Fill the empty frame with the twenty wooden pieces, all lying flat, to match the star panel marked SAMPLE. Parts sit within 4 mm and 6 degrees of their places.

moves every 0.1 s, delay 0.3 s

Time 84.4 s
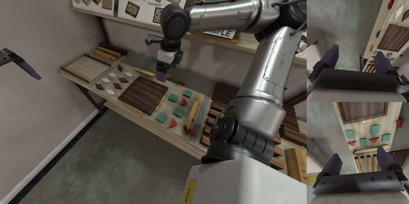C556 R510574338500600500550500587094e592527340 L408548292500600500549500587094e432518216 E440555

hold
B501500498
B502500494
B504500488
B507500481
B510500474
B513500468
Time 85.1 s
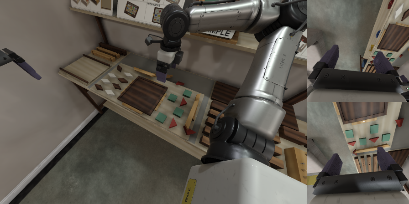C556 R510574338500600500550500587094e592527340 L408548292500600500549500587094e432518216 E440555

B515501462
B518502456
B520502451
B523503446
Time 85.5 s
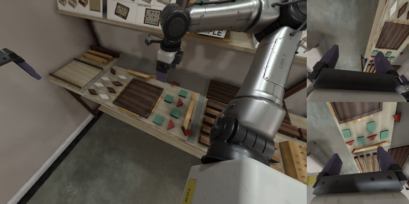C556 R510574338500600500550500587094e592527340 L408548292500600500549500587094e432518216 E440555

B526505441
B529506436
B532508431
B534511427
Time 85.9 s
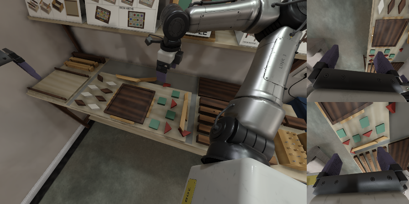C556 R510574338500600500550500587094e592527340 L408548292500600500549500587094e432518216 E440555

B536514423
B538516420
B539519418
B539523416
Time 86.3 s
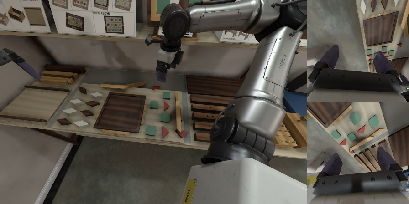C556 R510574338500600500550500587094e590527342 L408548292500600500549500587094e434518213 E440555

B539527413
B539529412
B538532411
B536535410
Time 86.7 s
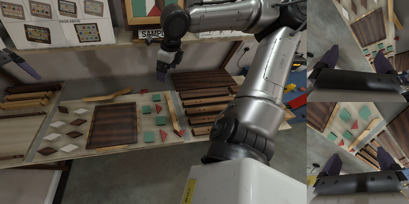C556 R510574338500600500550500587094e592527340 L408548292500600500549500587094e433518216 E440555

B533537410
B530539411
B527540412
B524540414
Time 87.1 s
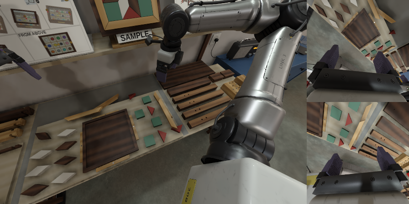C556 R510574338500600500550500587094e592527340 L408548292500600500549500587094e433518216 E440555

B521540415
B517540417
B513538420
B511536423
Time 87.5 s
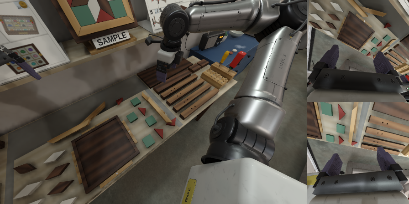C556 R510574338500600500550500587094e590527344 L408548292500600500549500587094e434518214 E440555

B508534428
B505532432
B504529436
B503526440
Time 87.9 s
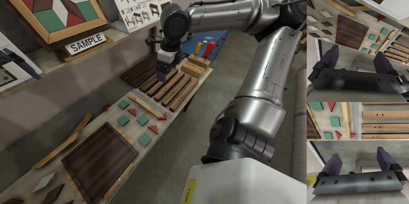C556 R510574338500600500550500587094e592527340 L408548292500600500549500587094e433518216 E440555

B500523445
B499519450
B499517456
B499514462
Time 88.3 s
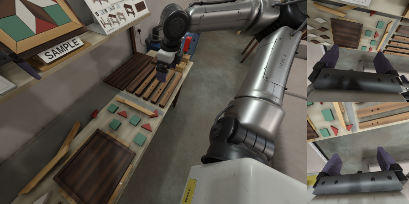C556 R510574338500600500550500587094e590527343 L408548292500600500549500587094e433518215 E440555

B499512468
B499509474
B499507481
B499504488
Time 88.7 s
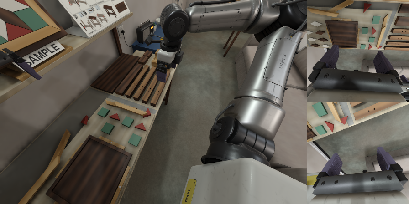C556 R510574338500600500550500587094e592527340 L408548292500600500549500587094e433518216 E440555

B499502494
hold
hold
hold
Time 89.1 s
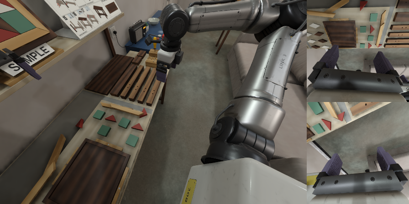C556 R510574338500600500550500587094e592527340 L408548292500600500549500587094e433518216 E440555

hold
hold
E503500
E520499
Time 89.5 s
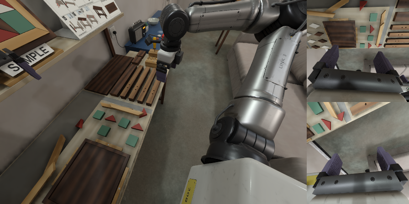C556 R510574338500600500550500587094e592527340 L408548292500600500549500587094e433518216 E440555

E549497
E584494
E615492
E638490
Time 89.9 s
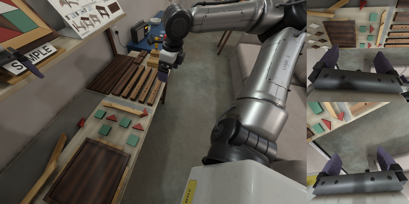C555 R517574337500600500555500583094e599527334 L412548298500600500555500583094e432518220 E444555

E648490
E647490
E633491
E607493
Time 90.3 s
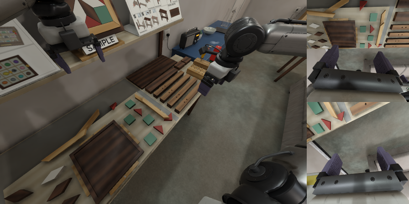C554 R560575318500600500585500552094e633528280 L448549326500600500585500552094e433519248 E469553

E572495
hold
hold
hold
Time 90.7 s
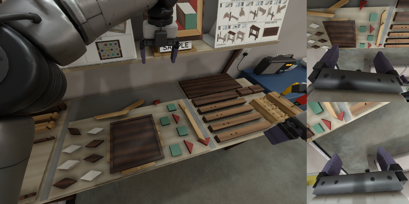C551 R597575268500600500600500497094e638529197 L508549336500600500600500497094e453520279 E502551

hold
hold
hold
R500500500500500500460 L500500500500500500460
R500501500500500500460 L500500500500500500460
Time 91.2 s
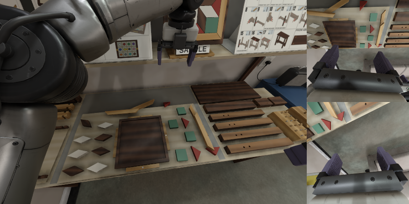C551 R599575262500600500600500491094e635529189 L514550335500600500600500492094e456520281 E505551

R501502499500500500460 L499501500500501500460
R505506494500499500500 L495504500501505501460
R509512487500498500460 L489507499501510502461
R514520479500498500464e507524478 L482512498502515502500
R518526475500498500500e502517468 L475517498502518503500
R519534475500497500500e497508466 L468524498502520503500
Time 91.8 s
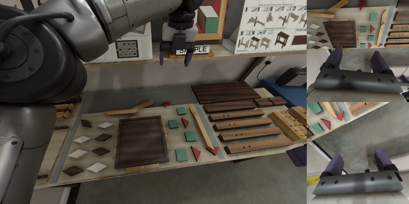C551 R601577260500600500600500492074e637533186 L513551335499600501599501487068e453519281 E505551

R517542478500497500500 L464529498503521503500
R512548485500497500500 L463536498503521503500
R507551493499497499500 L463542497503520502500e455509503
R500551504499497499500 L464548497503520502500e457512503
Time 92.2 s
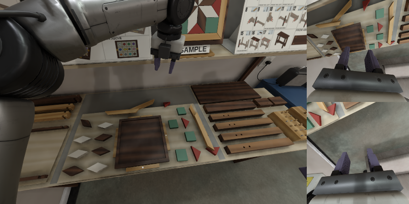C551 R608589251500600500600500496043e637538173 L502559334496600505592506462042e436519283 E505551

R495549513500497500500 L463551498504520502500e458516503
R488544523500497500500 L463554498504521502500e459521503
R482538531500497500500 L463555498503520501500e460523502
R476528539501497500500 L465551498503519501500e464523501
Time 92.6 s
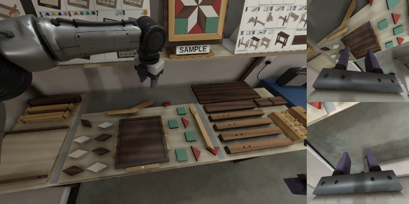C551 R610611250500600500600500500043e640544178 L487577333495599511577511437042e418524285 E505551

R473520544501498500500 L467547498503518501500e466523499
R470513549500498499500e491593561 L469541498504518500500e468522497
R466507554500498499500 L470536498503517500500e469518494
R462503561500497499500 L470532498503517500500
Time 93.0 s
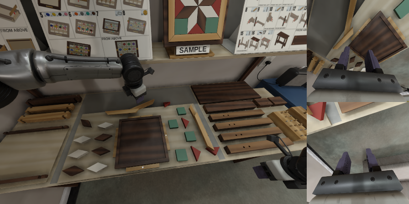C551 R602625263499600500600501505043e645576197 L472599332497598518555516418042e403534285 E505551

R456502569500497500500 L470529498504518499500
R452500576500497500500e451530585 L469526498504518499500
R452500573500497500500e456503577 L473521498504518499500
R460500562501497499500e467483560 L479517499503518499500
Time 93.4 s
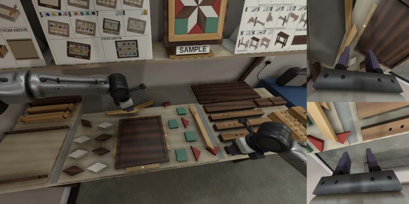C551 R588628286500600500600500508043e633604228 L459614331503597522533520408042e390542282 E505551

R476502541e481480537 L488514498502513499500
R489505521501499500500e491487517 L494511499501507499500e490513496
R497507507 L498509499501503500500e493514499
R500506502 L499508500e495513500
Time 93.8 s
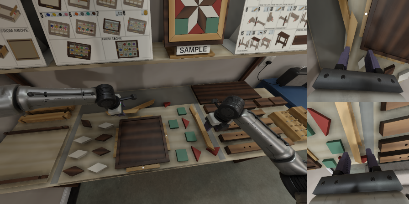C551 R569628314500600499599500512043e618602253 L449622330510596526509525403042e380548277 E505551

R500504500 L500505500500500500500
R501502500
R501501500
hold
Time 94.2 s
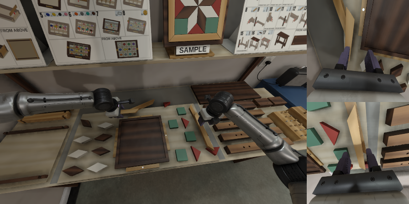C551 R567631317500600500599500512043e617602255 L448626330512596526505526404042e378553277 E505551

hold
hold
R500505500
R500511499
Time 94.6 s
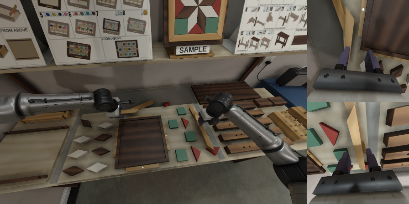C551 R568631317500600500599500512043e617602255 L448626330512596526505526403042e378553277 E505551

R500514499
R500514499
R500513500
R500514500
R500514500
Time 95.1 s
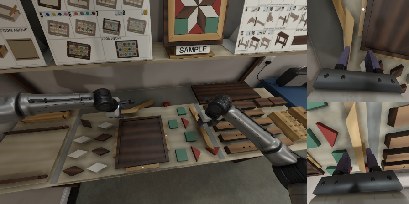C551 R568635317500600500599500512043e617604254 L448626330512596526505526403042e378553277 E505551

R500513500
R500508500
hold
hold
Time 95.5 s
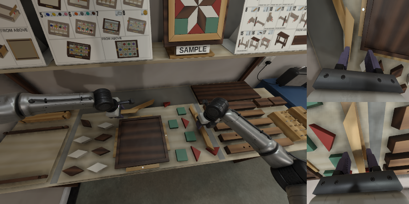C551 R568641317500600500599500512043e617606253 L448626330512596526505526403042e378552277 E505551

R500500500500500500472
hold
hold
hold
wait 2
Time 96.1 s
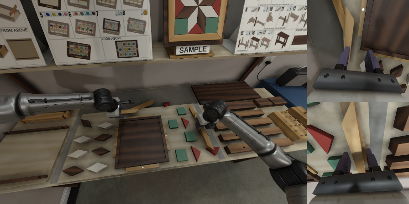C551 R568643317500600500599500512043e617606252 L448626330512596526505526403042e378552277 E505551

hold
hold
hold
hold
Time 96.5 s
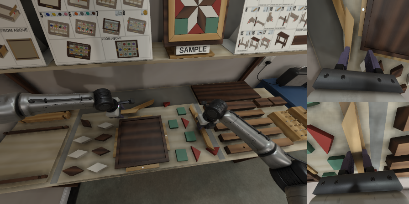C551 R568643317500600500599500512024e617606252 L448626330512596526505526403042e378553277 E505551

R500496500
R500491500 L500501500
R497483500 L500501502
R492478499 L500501504
R480479498e494491512 L499501507
R465487497e489488518 L498501509
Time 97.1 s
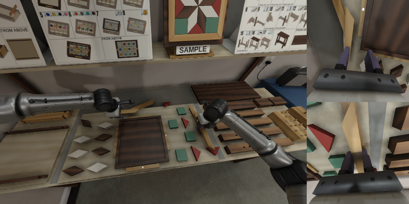C551 R567639317500600500599500512024e617605253 L448626331512596526505526403042e378553278 E505551

R448494494e479493524 L498500511
R437498493e471493529 L498499512
R430500492e463497531 L498499512
R430500492e460495531 L498500513
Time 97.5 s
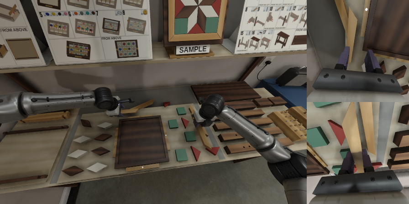C551 R557633316500600500599500512024e614602257 L448627333512596526505525403042e379553278 E505551

R430500491e456495530 L498500513
R433500492e453497527 L498501512
R443501493e458501520 L499502510
R456503495 L499505507
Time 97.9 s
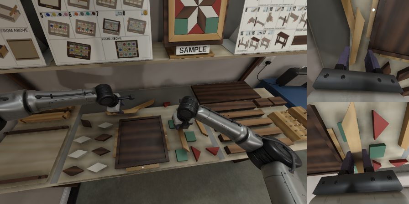C551 R529633312500600500599500512024e600600270 L447627339512596526505525403042e381554280 E505551

R473506497 L500510504
R487510498 L500513502
R496511499 L500514501
R499510499 L500512500
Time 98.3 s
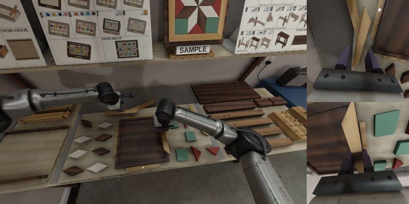C551 R506634309500600500599500512024e581600279 L446629343512596526505525403042e383555281 E505551

R500507500 L500508500
R500504501 L500505500
hold
R500500500
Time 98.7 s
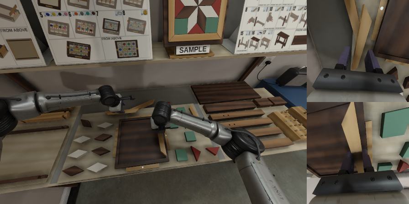C551 R504638309500600500599500512024e580603279 L446634343512596526505526403042e383558282 E505551

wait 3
R499501499499500500500 L500502500
R499503498498500499500 L500504500499500500500
R499505498497500499500 L500506500498500500500
R499505499497500500500 L501505500
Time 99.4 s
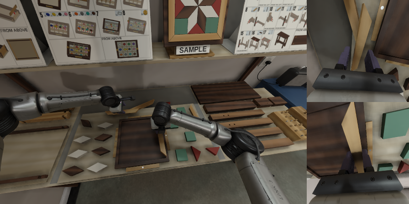C551 R504639309500600500599500512024e579603279 L446634343512596526505526403042e383559282 E505551

R500506500497500500500 L501505500499500500500
R500505501496500499500 L501505500499500500500
R500505501 L500505500498500500500
R500503502498500500500 L500505500
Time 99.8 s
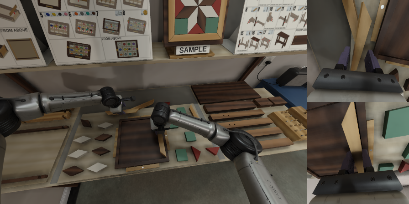C551 R504641309500600496599500512024e578604279 L447636343512596524505524403042e384560283 E505551

R501502502500500500500 L501506500
R501502502502500500500 L501506500e503500502
R500503501503500500500 L501506501
R500504500503500501500 L501505502
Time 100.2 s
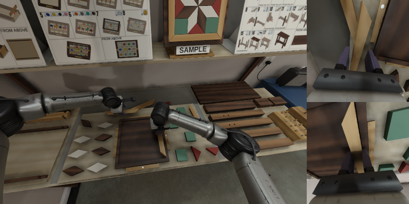C551 R504643309501600492599500512024e577605279 L447639343512597522505522403042e385561284 E505551

R500504500503500501500 L500505502
R501504500503500500500 L500505502
R501503500503500500500 L501505501
R501502500 L501506501
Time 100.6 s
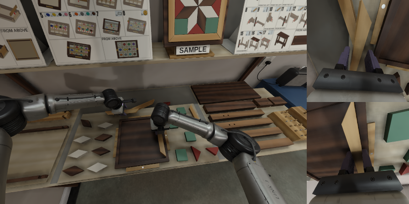C551 R504644309501600496599500512024e578605278 L447641343512597522505522403042e386562284 E505551

R501501500501500500500 L501505501
hold
hold
R501501500500500500510 L500500500499500500472
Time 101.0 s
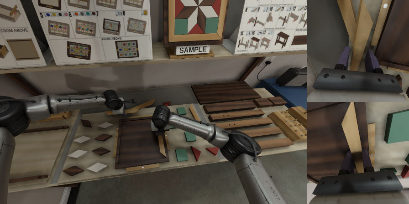C551 R504645309500600500599500512024e579606278 L447644344512597522505522403042e387563285 E505551

R501501500500500500509
hold
L501500500
hold
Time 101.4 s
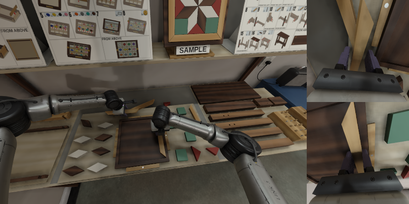C551 R504645309500600500599500512024e579606277 L447644344512597522505521402042e387564285 E505551

hold
R499499500
hold
hold
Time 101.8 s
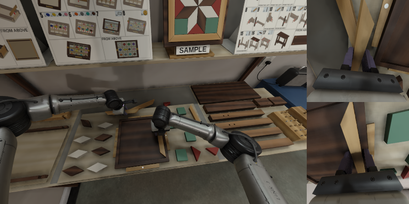C551 R505646309500600500599500512033e579606277 L447644344512597521505521402025e387564285 E505551

hold
R500496500500499500500 L500497500
R501490500500496500510 L500493500
R505480502500487500500 L501486500
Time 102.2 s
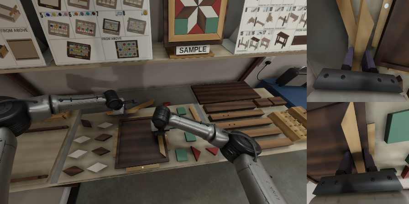C551 R504645309500600500599500512033e579606277 L447644344512597521505521402025e387564285 E505551

R511474504500476500500 L502482499
R519477507500464500500 L506484497498500501500
R527486508500456500500 L510490495497499502500
R533494510500452500500 L516495493497499502500e513491506
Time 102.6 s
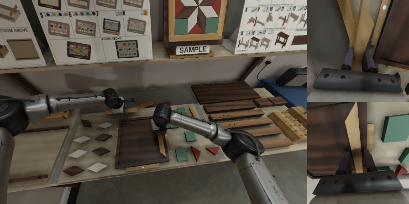C551 R507638310500600500595500530038e581601279 L448639344512597522505521402025e386561284 E505551

R537498512500451500500 L519499491496498502500
R538500513500450500500e527485491 L520500490496498502500
R538499513500450499500 L521500490496499502500
R537499512500450499500 L522500490496499502500
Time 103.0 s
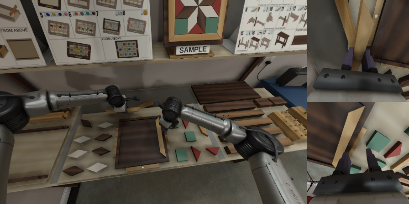C551 R519634314500600500557500582043e591595276 L453636341509598517506517402025e390558287 E505551

R537500512500451500500 L522500490496498502500
R538500512500451500500 L521500490496498502500
R538500512500450500500 L521500490496499501500
R537500512500450500500 L521500490496499501500
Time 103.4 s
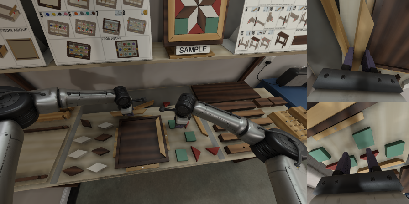C551 R535634319500600500489500599043e601590272 L462636337506599512508511401025e397557290 E505551

R537500513500450500500 L521500490496499502500e518497506
R537500512500451500500 L521500490496499502500e520496506
R535500512501451500500 L520500491497499502500
R530501510501452500500e510493493 L517500491497498502500
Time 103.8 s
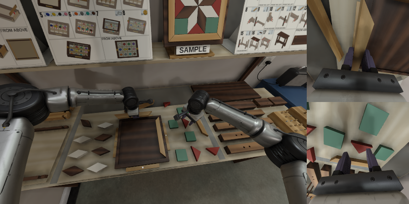C551 R550634324500600500427500568043e609587268 L471636332503600506510506401025e404557293 E505551

R523501507500456500500e507494495 L513501493497498502500
R514503505500469500500e504496497 L508503496497499501500
R507505503500482500500 L504505498
R502506501500492500500 L501506499
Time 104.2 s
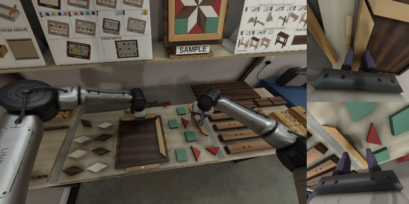C551 R562635328500600500401500515043e613586265 L478636329501600502512502401025e410557294 E505551

R500507500 L500506500
R500505500 L500504500
R500502500 L500502501
hold
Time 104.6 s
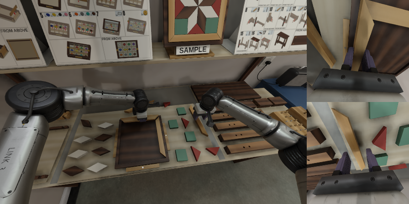C551 R565637329499600499400499491043e614585264 L479639328500600500512500401025e413558295 E505551

hold
hold
R501501500500499500500 L499501499496499500500
R502503499500498500500 L500502499490499500500
R503505499500497500500 L500503499487499500500
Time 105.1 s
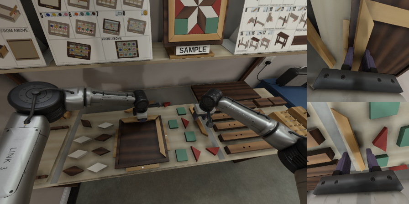C551 R565638329500600500400500491043e614586264 L479640329500600500512500401025e413559295 E505551

R503505499500496500500 L501504499492499501500
R503505499500496500500 L501504499497500502500
R503505499500497500500 L500504500500500503500
R504505499500497500500 L500504500500500503500
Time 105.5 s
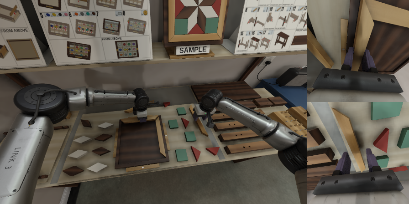C551 R566639329500600500401500488043e614586263 L479640328500599487513487402025e414563296 E505551

R504505499500496500500 L500504500500500502500
R504505499501496500500 L500504500499500502500
R502505500 L501503501500500502500
R501505500 L503502501
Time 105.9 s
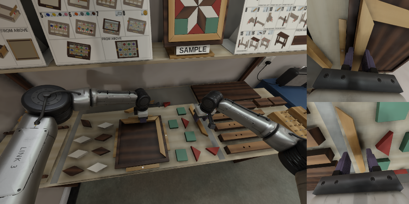C551 R567641329500600500401500483043e615587263 L479642328496599486514487402025e417564297 E505551

R500505500 L502501501500500499500
R500505500 L501502501500500498500
R500506500 L500503500500500497500
R500506500 L500504500501500496500
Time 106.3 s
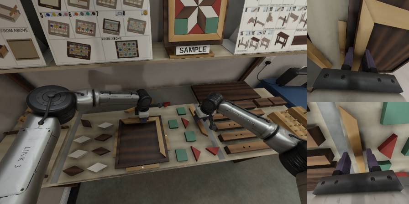C551 R568643328500600500402500480043e615588262 L480643328495599486514487402025e418564297 E505551

R500505500 L500503501501500496500
R500505500 L499500501500500497500
R500505500 L499499501500500498500
R500505501
